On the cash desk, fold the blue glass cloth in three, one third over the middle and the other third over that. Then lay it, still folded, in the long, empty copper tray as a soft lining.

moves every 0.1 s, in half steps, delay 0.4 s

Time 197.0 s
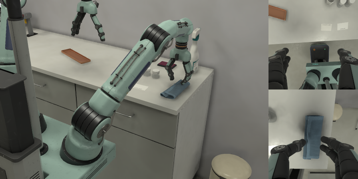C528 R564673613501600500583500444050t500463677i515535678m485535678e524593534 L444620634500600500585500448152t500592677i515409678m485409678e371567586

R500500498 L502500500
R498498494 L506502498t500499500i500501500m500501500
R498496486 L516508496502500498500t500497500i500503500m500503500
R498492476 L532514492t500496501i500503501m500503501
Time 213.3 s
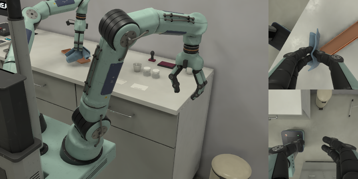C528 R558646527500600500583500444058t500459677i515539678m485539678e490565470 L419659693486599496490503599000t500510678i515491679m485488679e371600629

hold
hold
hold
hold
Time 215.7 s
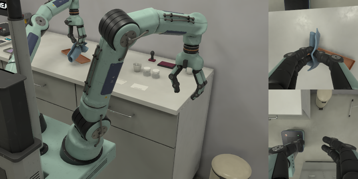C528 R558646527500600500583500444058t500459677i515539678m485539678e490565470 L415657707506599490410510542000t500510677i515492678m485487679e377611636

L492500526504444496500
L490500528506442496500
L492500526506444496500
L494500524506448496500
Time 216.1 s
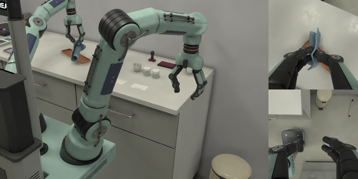C528 R558646526500600500583500444058t500459677i515539678m485539678e490565470 L413657713512599495401512502000t500510677i515492678m485487679e374613637

L496500520504456498500
L496502516504464498500
L496502512502476498500e490504502
L496500506502486500500
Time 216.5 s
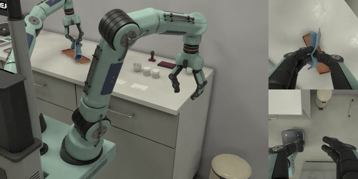C528 R558646527500600500583500444058t500459677i515539678m485539678e490565470 L411657719514599504409515462000t500509677i515493678m485487679e369611636

hold
L502498500500498500500
hold
hold
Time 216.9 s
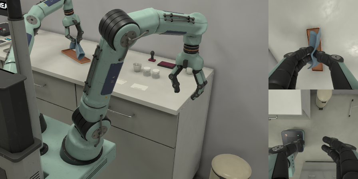C528 R558646526500600500583500444058t500459677i515539678m485539678e490565470 L410658722514598510422517440000t500509677i515493678m485486679e367611636

hold
hold
L500500500
hold
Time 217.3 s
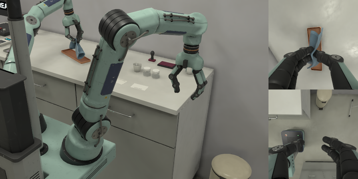C528 R558646527500600500583500444058t500459677i515539678m485539678e490565470 L410657723514598511424517438000t500509677i515493678m485486679e367611636

hold
hold
hold
hold
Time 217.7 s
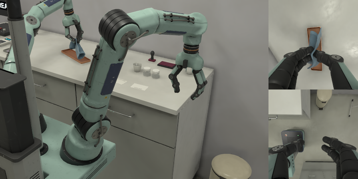C528 R558646527500600500583500444058t500459677i515539678m485539678e490565470 L410658723514598511423517438000t500509677i515493678m485486679e367611636

hold
hold
hold
hold
hold
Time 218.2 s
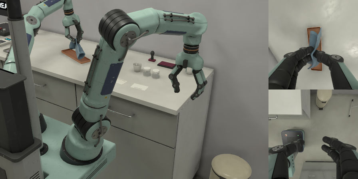C528 R558646527500600500583500444058t500459677i515539678m485539678e490565470 L410658723514598511423517438000t500509677i515493678m485486679e367611636

L502504500500498500500
L504512502
L504522508500496500500
L504530512500494500500
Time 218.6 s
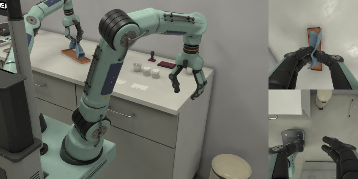C528 R558646527500600500583500444058t500459677i515539678m485539678e490565470 L410658723514598511423517438000t500509677i515493678m485486679e367611636

L500536514
L496538516500496500500
L490538520
L486536522
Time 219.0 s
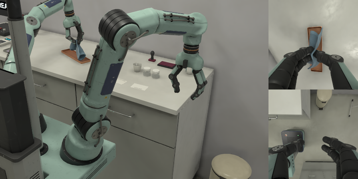C528 R558646527500600500583500444058t500459677i515539678m485539678e490565470 L411661724513598511425517436000t500509677i515493678m485486679e367612637

L486532520
L486530516
L488528514
L490528512502500500500
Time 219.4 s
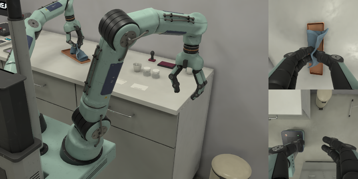C528 R558646527500600500583500444058t500459677i515539678m485539678e490565470 L409669728513599511426517435000t500509677i515493678m485486679e367616639

L494526510
L496520508
L496514504
L498508502
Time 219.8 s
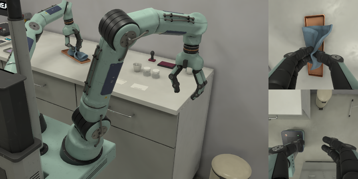C528 R558646527500600500583500444058t500459677i515539678m485539678e490565470 L407675730513599511426517435000t500509677i515493678m485486679e367621641

hold
L500500500
hold
hold
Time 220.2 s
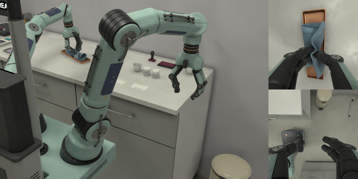C528 R558646527500600500583500444058t500459677i515539678m485539678e490565470 L406680732513598512426517435000t500509677i515493678m485486679e366623642

hold
L500500502500502500500
L502498502t500493496i500504497m500509496
L502498502500504498500t500497498i500501499m500507498
L502496502t500504500i500495500m500501499
L500496502502504498500t500502500i500498501m500504499
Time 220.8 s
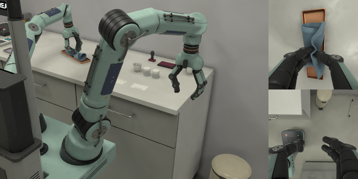C528 R558646527500600500583500444058t500459677i515539678m485539678e490565470 L406680732513598512426518435000t500509677i515493678m485486679e365623641

L502496504506502494500t500505499i500494500m500500498
L504494504508502488500t500502499i500497500m500503498
L506492504510500484500t500505499i500493500m500499498e440490493
L508492506512500484500t500503500i500497500e438492491
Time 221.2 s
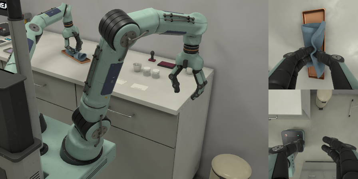C528 R558646527500600500583500444058t500459677i515539678m485539678e490565470 L406679733514598512425518437000t500511677i515492678m485487679e366623642

L510494508512500486500t500506500i500496500m500495499e450496492
L510494508510500488500t500504500m500496500
L512498508508500490500t500505500i500495500m500493501
L512500508506500490500t500501500i500497500m500496501
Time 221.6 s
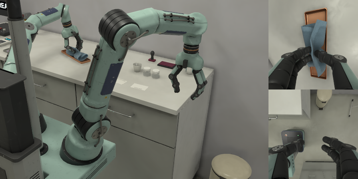C528 R558646527500600500583500444058t500459677i515539678m485539678e490565470 L407678734521596517426527439005t500515676i515487678m485488678e358621641

L512500510504500492500t500504500i500494500m500494501
L512502510504500496500t500502500i500497500m500497500
L510502508t500505500i500495500m500495500
L508502504502500498500t500507500i500493500m500493500
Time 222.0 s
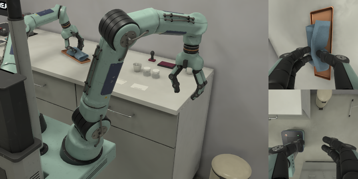C528 R558646527500600500583500444058t500459677i515539678m485539678e490565470 L409677735529593524428537441016t500521676i515483678m485483677e351621639

L504500502t500508500i500491500m500491500
hold
hold
hold
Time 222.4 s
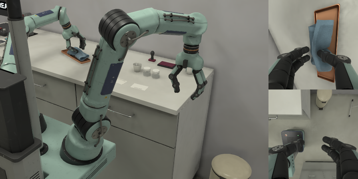C528 R558646527500600500583500444058t500459677i515539678m485539678e490565470 L412677737532591526430541442024t500524676i515478678m485478678e350622640

hold
hold
L500494500t500501500i500499500m500499500
L500486500t500502500i500498500m500498500
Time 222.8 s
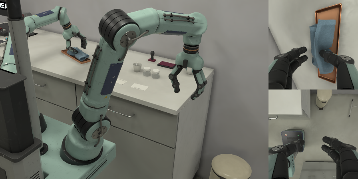C528 R558646527500600500583500444058t500459677i515539678m485539678e490565470 L412677738533591527430542442040t500532676i515469678m485469678e350622640

L500474500t500504500i500497500m500497500
L500468500500502500500t500502500i500498500m500498500
L502468502504512504500t500505500i500496500m500496500
L504476504508522506500t500502500i500498500m500498500
L510484506514534510500t500505500i500495500m500495500
L510494508518544514500t500501500i500498500m500498500
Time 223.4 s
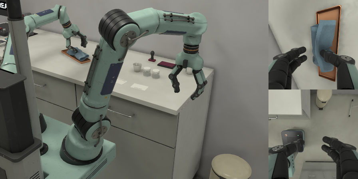C528 R558646527500600500583500444058t500459677i515539678m485539678e490565470 L412675738533591527430542442044t500534676i515467678m485467678e351621640

L512498508518550514500t500504500i500495500m500495500
L514500510520552514500t500502500i500498500m500498500
L514500510520554516500t500505500i500495500m500495500
L514502508522554516500t500502500i500499500m500499500
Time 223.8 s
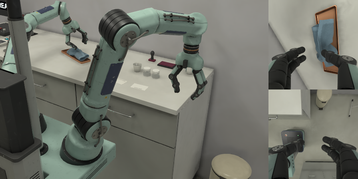C528 R558646527500600500583500444058t500459677i515539678m485539678e490565470 L413669739533591527421542456051t500538676i515464678m485464678e355620640

L512504508522554516500t500504500i500496500m500496500
L510504510520554514500t500502500i500498500m500498500
L512506510520552514500t500505500i500495500m500495500
L514510508520552516500t500501500i500498500m500498500
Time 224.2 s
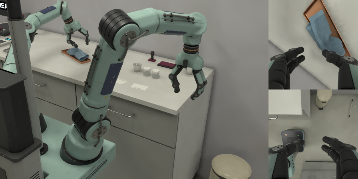C528 R558646527500600500583500444058t500459677i515539678m485539678e490565470 L415669740533590527408537490057t500540676i515461678m485461678e360622641

L512508508520550516500t500504500i500496500m500496500
L512506508518546512500t500502500i500498500m500498500
L508508506514534510500t500505500i500495500m500495500
L504506504508522506500t500507500i500493500m500493500
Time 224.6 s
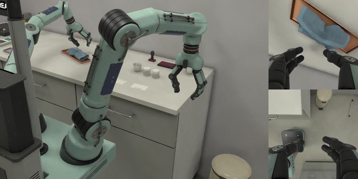C528 R558646527500600500583500444058t500459677i515539678m485539678e490565470 L418670742534590527410523536065t500544676i515457678m485457678e364624642

L502500502504510502500t500507500i500493500m500493500
Li500495500
hold
hold
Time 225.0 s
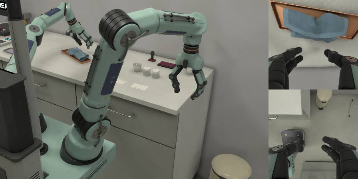C528 R558646527500600500583500444058t500459677i515539678m485539678e490565470 L421672744534590527424510564071t500547676i515454678m485454678e367626643

L496500496e484502500
L490498490t500498500i500502500m500502500e464494496
L480496480502498502500t500497500e440480491
L472494470t500494500i500504500m500505500e424468483
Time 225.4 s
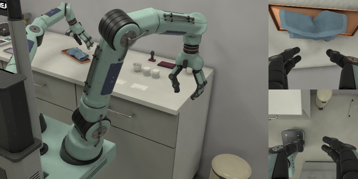C528 R558646527500600500583500444058t500459677i515539678m485539678e490565470 L421672744534590527428506569084t500554676i515448678m485448678e368626643

L468496462502496500500t500497500i500502500m500502500e418466479
L464498460500496500500t500498500m500502500
L464504462500496500500t500495500i500505500m500504500
L466506466500496500500t500498500i500503500m500503500
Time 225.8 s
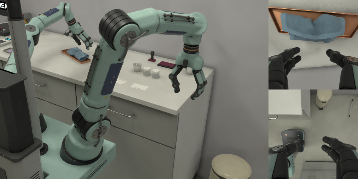C528 R558646527500600500583500444058t500459677i515539678m485539678e490565470 L419672742533590528427506568083t500553676i515448678m485448678e361625642

L470514470t500498500i500502500m500502500
L472520474498498500500i500501500m500501500
L480524484
L490524492498498498500
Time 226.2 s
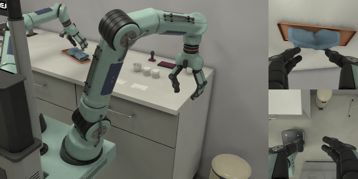C528 R558646527500600500583500444058t500459677i515539678m485539678e490565470 L413671735532590530426504567077t500550676i515450678m485451678e345618637

L498524498
L498526500
L500524500
L500520500498500500500
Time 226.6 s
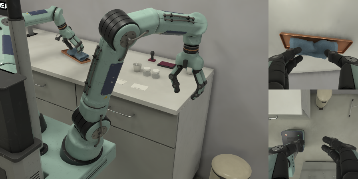C528 R558646527500600500583500444058t500459677i515539678m485539678e490565470 L406675729531590531424504565072t500547676i515453678m485453678e336615633

L500514500
L500510500
hold
Li500501500
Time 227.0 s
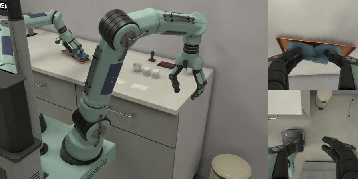C528 R558646527500600500583500444058t500459677i515539678m485539678e490565470 L406680728532590530424505564072t500547676i515453678m485453678e335617633

hold
hold
L500502500500500498500t500501501
L500504500t500503501i500499500m500499500
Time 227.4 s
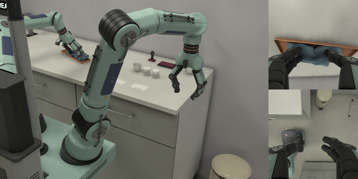C528 R558646526500600500583500444058t500459677i515539678m485539678e490565470 L406683728532590530424506564071t500547676i515453678m485453678e335618634

L498506500498502498500
L498506500t500503500
Lt500505500i500496500m500496500
L496506500500502500500t500504500i500497500m500498500
L494506500500504500500t500508500i500493500m500495500
L494504500500504500500t500505500i500496500m500499500e494510504
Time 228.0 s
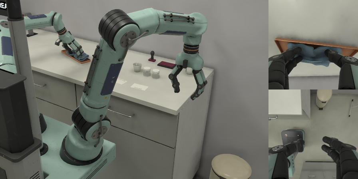C528 R558646526500600500583500444058t500459677i515539678m485539678e490565470 L406683728533590529424507565073t500548677i515453678m485453678e334618634

L496504502500504500500t500508500i500493500m500496500
L496506502i500496500m500498500
L496504500500502500500t500509499i500493499m500494500
L496504500500504500500i500495499m500497500
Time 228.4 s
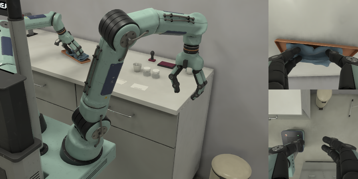C528 R558646526500600500583500444058t500459677i515539678m485539678e490565470 L405683728534590529426506567081t500552677i515449678m485450678e334619634

Lt500510499i500492499m500494500
L496504502498502500500t500506500i500495500m500498500
L496502502500502500500t500508500i500492500m500495500
L496502500500502500500t500505500i500495500m500498500
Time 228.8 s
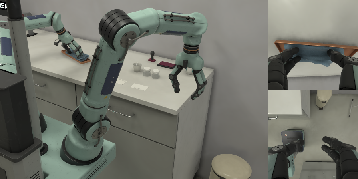C528 R558646526500600500583500444058t500459677i515539678m485539678e490565470 L405683728534590529427506568090t500558676i515444678m485446678e333620634

L496502500500502500500t500507500i500492500m500495500
L496502500500502500500t500504500i500495500m500498500
Lt500506500i500492500m500495500
Lt500508500i500490500m500494500
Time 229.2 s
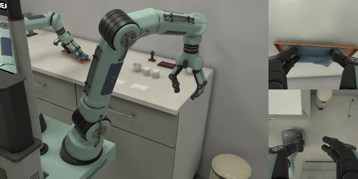C528 R558646527500600500583500444058t500459677i515539678m485539678e490565470 L404683728534590528428506570101t500564676i515439677m485442678e333620634

Li500490500
hold
Lt500503500
Lt500502500i500498500
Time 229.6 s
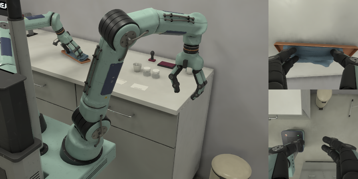C528 R558646527500600500583500444058t500459677i515539678m485539678e490565470 L404683728535590528429505570107t500567676i515436678m485439678e332620634

Lt500498500i500497500m500501500
Lt500492500i500503500m500503500
Lt500487501i500507501m500506501
L500496502t500486501i500510501m500508501
L500488502500500502500
L500476500502502504500m500504500
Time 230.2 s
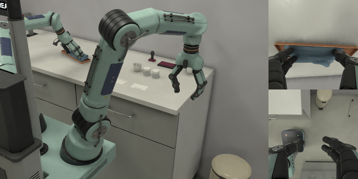C528 R558646526500600500583500444058t500459677i515539678m485539678e490565470 L404683728535590528429505570119t500572677i515428678m485434678e332620634

L502466500t500499500
L504466500502502502500
L506474502502506504500t500507499i500499499m500495499
L510484502504510504500i500501499
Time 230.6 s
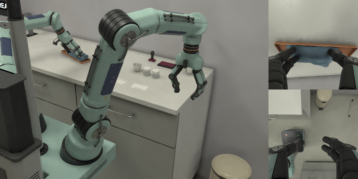C528 R558646527500600500583500444058t500459677i515539678m485539678e490565470 L404682729534590528429505570098t500558677i515435679m485441679e333620634

L514492502502510502500t500503499i500499499m500498499
L514496502502510502500i500502500
L514498502502512502500t500496500i500501500m500502500
L514496502502512502500t500493500i500504500m500504500
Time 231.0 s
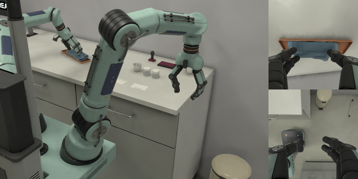C528 R558646527500600500583500444058t500459677i515539678m485539678e490565470 L404676729533590529431502572096t500558677i515437679m485442679e335616633

L514496502502512502500t500497500i500502500
L516496502502512502500t500498500i500505500m500505500
L516498502502514502500i500505500m500505500
L518500506498518502500t500499500m500505500
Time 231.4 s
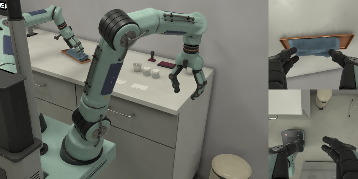C528 R558646527500600500583500444058t500459677i515539678m485539678e490565470 L407674729533590527437500578100t500561676i515438678m485440678e338617634

L520504508494524500500t500498500i500505500m500505500
L522508508492524500500t500497500i500505500
L520512508490522500500t500497500i500505500
L518510508490522500500t500499500i500501500
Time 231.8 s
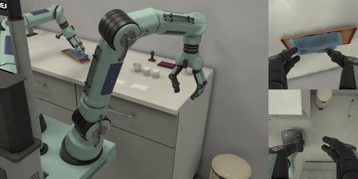C528 R558646527500600500583500444058t500459677i515539678m485539678e490565470 L410674730534590525445498583092t500557677i515442678m485445678e341618636

L514516506490518500500t500496500i500502500m500504500
L510522504492512500500t500498500i500502500m500501500
L506526502492506500500m500501500e546540512
L502526500494502500500t500495500i500505500m500504500e524542514
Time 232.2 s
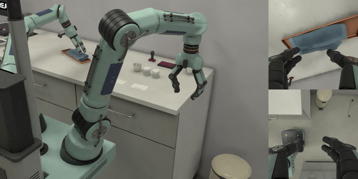C528 R558646527500600500583500444058t500459677i515539678m485539678e490565470 L415675731538591514460503591084t500555677i515447678m485449678e352624641

L498526500494498498500t500496500i500503500m500503500e508534510
L496520500t500498500i500501500m500501500
L498510502498498500500t500504500i500496500m500495500
L498504504500498500500t500501500i500500499m500498500
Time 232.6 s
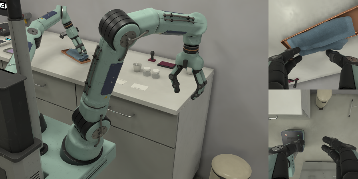C528 R558646527500600500583500444058t500459677i515539678m485539678e490565470 L417679732539592504469509595080t500553677i515449678m485451678e366632645

L496504508500496500500t500504500i500497500m500496500
L494502508500496500500t500502500m500499500
L496502506502496500500t500506500i500495500m500496500
L496502506502494500500t500503500i500498500m500499500
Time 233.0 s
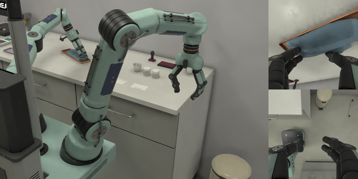C528 R558646526500600500583500444058t500459677i515539678m485539678e490565470 L417683732541591502468512594076t500550677i515451678m485452678e367636646

L492500508502494500500t500506500i500495500m500496500
L494502508502494500500t500503500m500498500
L494502506502494500500t500507500i500494500m500495500
L494500506502496498500t500504500i500496501m500498500
